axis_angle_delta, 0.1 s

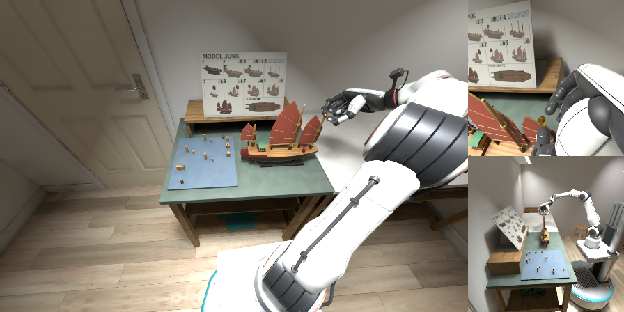R 547 -305 248, 6 70 -71, 99 -15 -7, 12, tips 24 42 154, 25 91 156, 9 62 105, -14 58 92, -31 56 85. Base. Head -8 47. Camera 20 143 648, 67 -9 -73, -14 -99 0

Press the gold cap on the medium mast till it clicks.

position: 0.0 -0.1 0.2; gripper: 1.3; thumb: 0.0 0.0 0.0; index: 0.0 0.0 0.0; middle: 0.0 0.0 0.0; ring: 0.0 0.0 0.0; little: 0.0 0.0 0.0
base: 0.0 0.0 0.0
